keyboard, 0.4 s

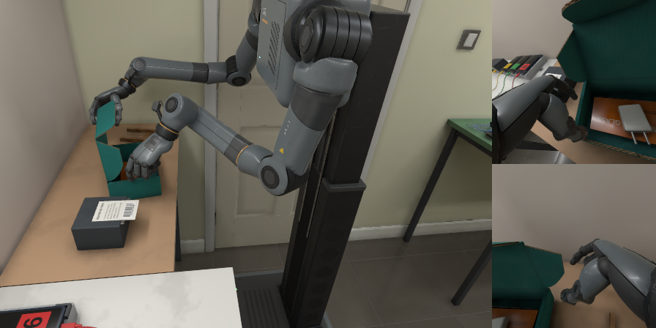R -456 496 1017, 4 78 -62, -100 0 -6, 35, tips 17 10 124, 27 80 125, 6 44 75, -13 40 67. L -262 536 774, -17 97 19, 58 -6 81, 39, tips 16 -8 123, 27 -84 125, 6 -44 75, -13 -40 67. Base. Camera 626, 3 53 85, 100 -6 0

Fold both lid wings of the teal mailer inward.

R> d2 s8 e1 x8 thumb 0 4 0 index -1 -7 0 L> a3 f7 s2 e2
